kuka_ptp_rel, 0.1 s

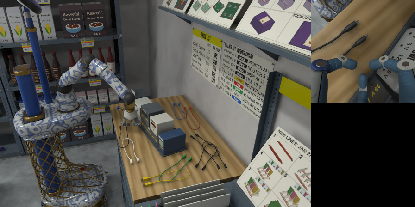R joints 54 45 6 90 16 56 -70, 422 -316 898, 11 33 -94, 97 16 17, 27, tips 0 -21 133, 18 11 133, -18 11 133. Torso joints 565. Base. Camera -1 -1678 1790, 36 81 -46, 91 -41 -2

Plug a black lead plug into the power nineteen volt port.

PTP_REL {A1 2.41, A2 0.55, A3 1.23, A4 1.01, A5 1.00, A6 1.12, A7 -3.15}
GRIP(22.9)
